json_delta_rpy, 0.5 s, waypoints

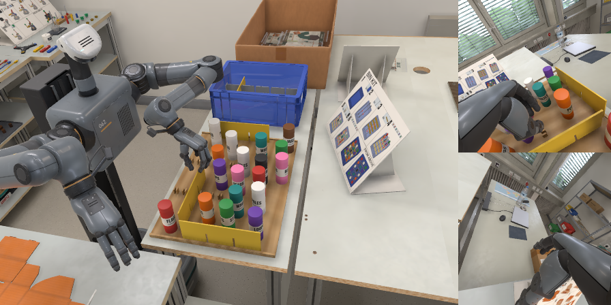R 482 -479 1228, -1 0 -100, 87 -49 -1, 96, tips 17 -13 122, 29 106 123, 6 107 125, -18 107 121. L 453 -52 1072, 8 -21 -98, -99 -11 -6, 17, tips 17 -30 123, 25 -63 125, 6 -63 124, -13 -40 67. Camera 957 -864 1895, -33 70 -63, 93 36 -8

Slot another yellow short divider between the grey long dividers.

{"right": {"position": {"x": -0.1, "y": 0.7, "z": 0.3}, "thumb": {"thumb_x": -0.1, "thumb_y": 0.0, "thumb_z": 0.0}}, "left": {"position": {"x": -20.1, "y": -25.8, "z": -42.5}, "thumb": {"thumb_x": 0.1, "thumb_y": -0.1, "thumb_z": 0.0}, "index": {"index_x": -0.3, "index_y": -0.2, "index_z": 0.3}, "middle": {"middle_x": 0.0, "middle_y": -0.1, "middle_z": 0.0}, "ring": {"ring_x": -0.1, "ring_y": 0.0, "ring_z": 0.1}}}
